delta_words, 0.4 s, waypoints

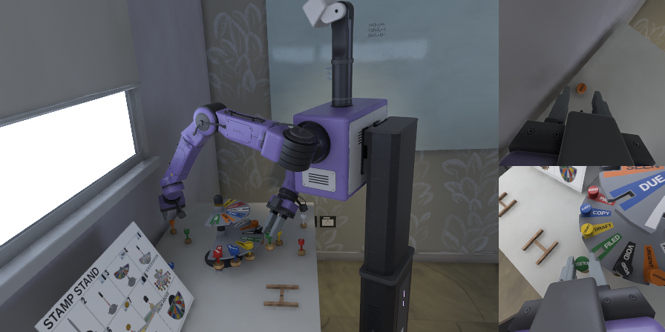R 27 609 1123, -50 75 -42, -64 0 76, 26. L -357 633 1367, -23 81 54, 92 0 38, 43. Base. Camera 730, -2 31 95, 100 7 0

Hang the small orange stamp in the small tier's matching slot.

R left 40 down 11 away 14 close 26 L left 9 down 37 away 22 tipnear 1 B500500500
